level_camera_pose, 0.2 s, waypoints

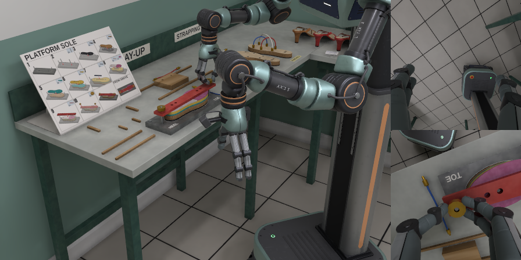R 42 693 1725, 0 100 0, -79 0 -62, 21, tips 0 -20 145, 12 17 146, -12 19 147. L 80 612 1001, 0 100 0, -31 0 95, 126, tips 0 75 145, 12 -74 147, -12 -74 147. Base. Camera 1584, -1 47 88, 100 2 0
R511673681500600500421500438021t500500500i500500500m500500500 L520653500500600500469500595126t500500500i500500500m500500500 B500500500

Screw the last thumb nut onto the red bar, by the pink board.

R511673681500600500401500484006t500506498i500497499m500493498
